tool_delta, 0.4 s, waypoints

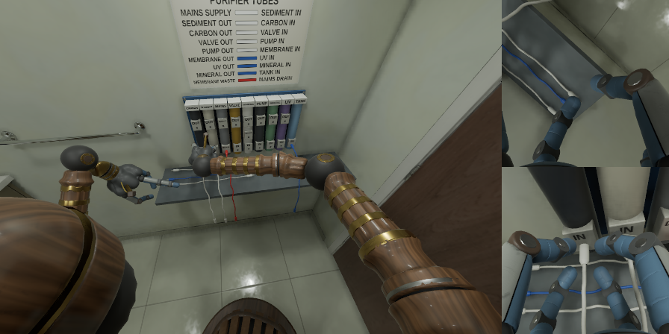R -250 574 685, -26 49 83, 58 77 -28, 40, tips 0 -29 179, 30 0 179, 0 30 178, -30 0 179. L -445 601 463, 27 92 27, 4 27 -96, 25, tips 0 23 179, 143 0 160, 0 -22 179, -146 0 158. Base. Head 15 44. Camera 1585, 0 70 72, 100 0 0

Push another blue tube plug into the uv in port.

R540484433500500501500i500500500m500500500r499500500 L615473534511500519499t500499500i504500496m500500500r500500500 B500500500 E499500
